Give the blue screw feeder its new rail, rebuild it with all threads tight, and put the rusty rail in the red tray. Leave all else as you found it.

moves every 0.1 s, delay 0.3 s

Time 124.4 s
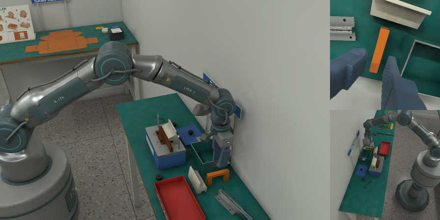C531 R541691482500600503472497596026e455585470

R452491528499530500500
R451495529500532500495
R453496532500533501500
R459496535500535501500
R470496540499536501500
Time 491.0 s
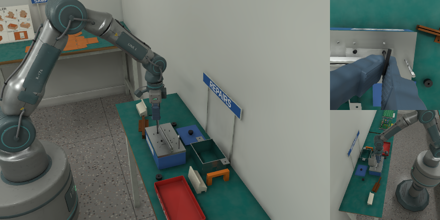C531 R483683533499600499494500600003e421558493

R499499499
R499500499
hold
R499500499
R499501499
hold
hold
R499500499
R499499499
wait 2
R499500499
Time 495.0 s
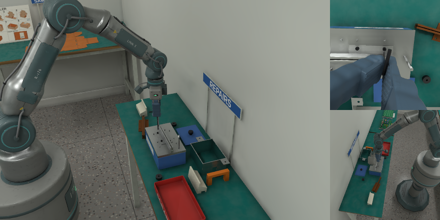C531 R483679533499600500495500600003e420557492

hold
hold
hold
R500499499
R500500499
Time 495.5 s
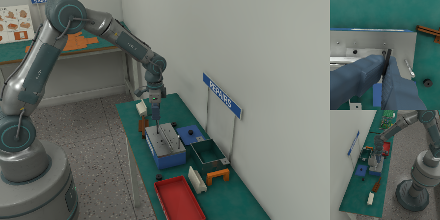C531 R483682533499600500494500600003e421558493

hold
R499500499
R499500499
R499501499
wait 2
R499499499
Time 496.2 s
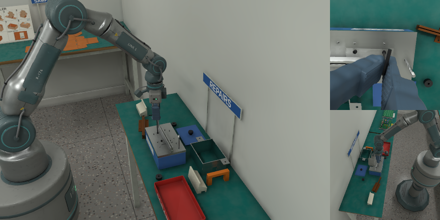C531 R483683533499600500494500600003e421558493

R499498499
R499497499
hold
R499498498
R499499498
R499500499
hold
R499501499
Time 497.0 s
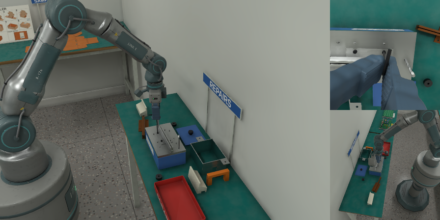C531 R483683533499600500495500600003e421558493

hold
R499502499
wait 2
R499500499
R499499499
hold
R499500499
R499501499
hold
R499502499
hold
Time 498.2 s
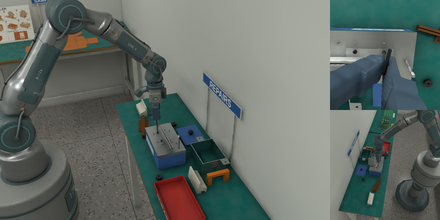C531 R483683533499600499494500600002e421558493

hold
R499500498
R499498498
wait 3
R499499499
hold
R499500499
R499501499
hold
R499502499
hold
hold
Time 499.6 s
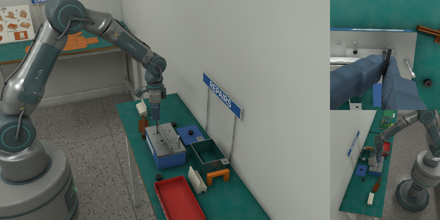C531 R483683533499600499494500600003e421558493

R499500499
R499498499
R500498499
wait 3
R499499499
R499500499
R499501499
R499501498
R499501498
hold
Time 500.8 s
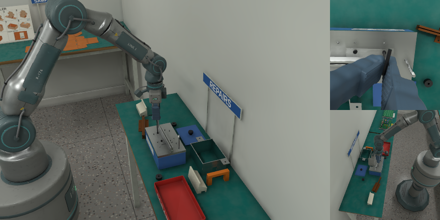C531 R483683533499600500495500600003e421558493

hold
R499497499
R499494499
R499494499
hold
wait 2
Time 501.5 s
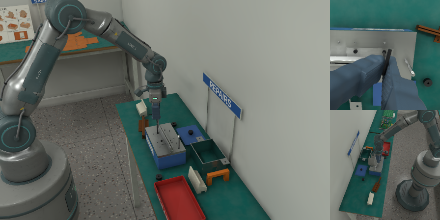C531 R483682533499600500494500600003e420558493

R500500498500495501500
R499501498500491501500
R499500499500493500500
hold
hold
hold
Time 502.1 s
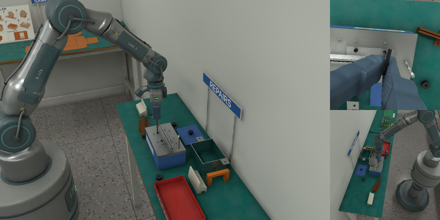C531 R483682533498600499486500599003e421558493

R500499499
R499500499
R499500499
R499500499
R499501499
R499501499
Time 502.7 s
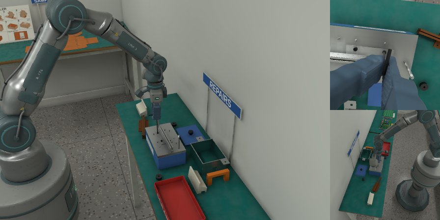C531 R483682533498600499485501599003e421558493

hold
hold
hold
R499499499500506500500
R499499499500513500500
R499499499500516500500
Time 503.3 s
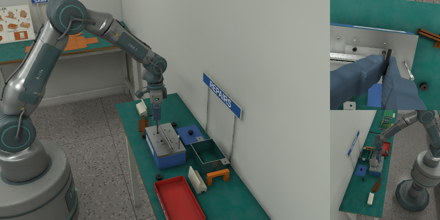C531 R483683533498600499485500599003e421559493

R499499498500516500500
R500499498499516500500
R500499498499516500500
R499499499499516499500
R499499498499516499500
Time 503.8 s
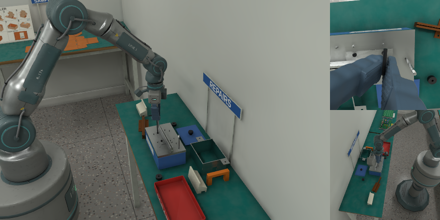C531 R483683533498600500509500600003e422559493

R499499498499513500500
R499499498499509500500
R499499499500500500500
hold
hold
